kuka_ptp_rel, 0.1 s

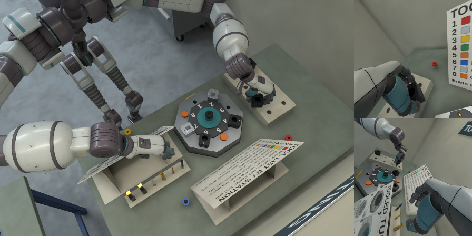R joints 135 55 -108 109 98 -47 3, 717 -157 291, 1 0 -100, 64 77 1, 46, tips 21 25 153, 34 91 155, 9 91 155. L joints 88 52 -62 98 36 -92 80, 821 371 152, 1 2 -100, -74 -67 -2, 44, tips 21 -25 153, 34 -90 155, 9 -90 155. Torso joints 454. Base. Camera 1031 -276 1164, -37 28 -89, 71 70 -7

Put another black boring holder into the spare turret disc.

R: PTP_REL {A1 -0.16, A2 -0.03, A3 -0.08, A4 -0.02, A5 -0.06, A6 0.11, A7 0.00}
L: PTP_REL {A1 -0.59, A2 1.12, A3 -0.04, A4 1.70, A5 0.73, A6 2.17, A7 -2.16}
L: GRIP(29.5)
SET_torso({t1 1.1})
